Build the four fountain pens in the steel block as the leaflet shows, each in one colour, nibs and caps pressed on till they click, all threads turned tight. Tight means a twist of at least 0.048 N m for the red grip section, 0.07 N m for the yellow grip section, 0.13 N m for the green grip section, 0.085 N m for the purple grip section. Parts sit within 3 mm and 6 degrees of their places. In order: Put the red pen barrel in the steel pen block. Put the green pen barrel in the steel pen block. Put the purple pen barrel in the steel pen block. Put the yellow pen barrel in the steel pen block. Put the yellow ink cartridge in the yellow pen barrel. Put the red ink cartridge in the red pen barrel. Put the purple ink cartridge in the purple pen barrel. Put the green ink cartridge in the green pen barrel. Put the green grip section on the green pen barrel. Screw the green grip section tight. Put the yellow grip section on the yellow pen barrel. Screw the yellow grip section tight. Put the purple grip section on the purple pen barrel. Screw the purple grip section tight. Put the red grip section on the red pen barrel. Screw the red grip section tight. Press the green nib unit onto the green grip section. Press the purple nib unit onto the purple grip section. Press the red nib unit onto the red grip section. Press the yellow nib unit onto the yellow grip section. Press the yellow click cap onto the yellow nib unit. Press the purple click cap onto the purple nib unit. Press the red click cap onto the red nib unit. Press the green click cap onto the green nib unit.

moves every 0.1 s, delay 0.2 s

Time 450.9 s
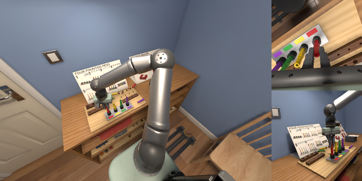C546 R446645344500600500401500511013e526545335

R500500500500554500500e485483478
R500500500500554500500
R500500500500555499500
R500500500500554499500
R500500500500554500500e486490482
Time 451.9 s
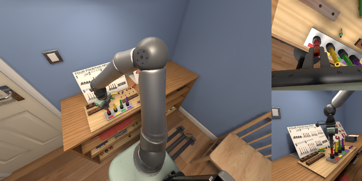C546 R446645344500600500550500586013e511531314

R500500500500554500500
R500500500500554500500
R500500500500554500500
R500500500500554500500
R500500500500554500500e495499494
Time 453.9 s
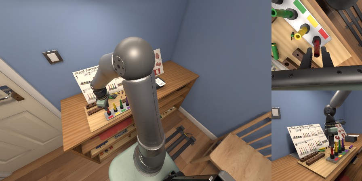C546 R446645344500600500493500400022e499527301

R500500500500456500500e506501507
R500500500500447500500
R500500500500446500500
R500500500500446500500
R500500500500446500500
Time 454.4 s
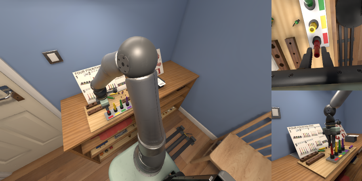C546 R446645344500600500564500423022e502527303

R500500500500445500500e509502510
R500500500500445500500
R500500500500446500500
R500500499500446500500
R500500500500446500500
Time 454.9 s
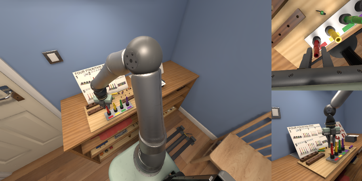C546 R446645344500600500600500507022e505528307

R500500501500446500500e511505514
R500500500500445500500
R500500500500446500500
R500500500500446500500e513508516
R500500500500449499500
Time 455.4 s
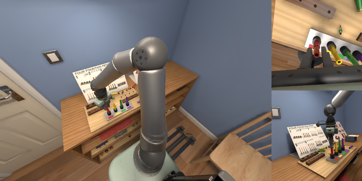C546 R446645344500600500544500590022e510530313

R500500500500469500500
R500500500500490500487
hold
R500500500500500500500
hold
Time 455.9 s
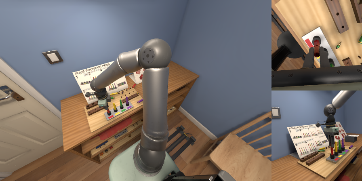C546 R446645344500600500487500599013e515533319

R500500500500504500496
R500501500500523500500
R500501500500544500500
R500500500500553500500e488493486
R500500500500554500500
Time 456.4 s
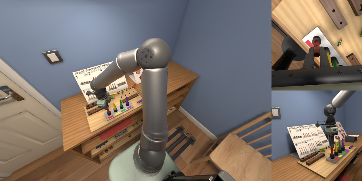C546 R446645344500600500511500599013e514532317

R500500500500555500500
R499500500500555500500
R500500500500554500500
R500500500500554500500e493498491
R500500500500554500500
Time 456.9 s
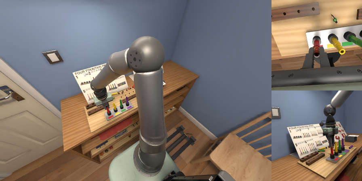C546 R446645344500600500595500530013e506529308

R500500500500554500500
R500500500501554500500
R500500500501554500500
R500500500500555500500
R500500500500555500500
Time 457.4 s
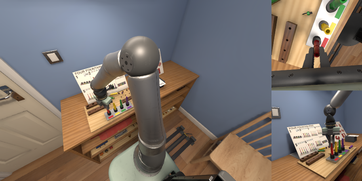C546 R446645344500600500581500441013e503528304

R500500500500555500500e496499497
R500500500500551500500
R500500500500532500500
hold
hold
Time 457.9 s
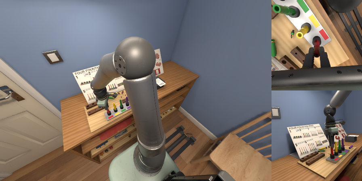C546 R446645344500600500494500400013e499527301

hold
R500500500500500500513
hold
hold
hold
hold
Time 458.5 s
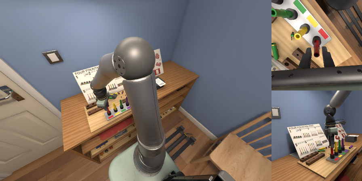C546 R446645344500600500493500400026e499527301

hold
R500488500
R501475502500501500496
R504471512500504500500
R508477525500509500486
R512498538500513500500
R515521543500516500495
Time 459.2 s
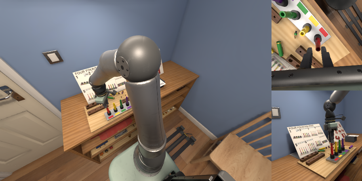C546 R448635348500600500489500401008e503525297

R512541536500517500500
R508549523500516500500
R504544513500512500500
R502533506501507500500e492513520
R501517501501503500500
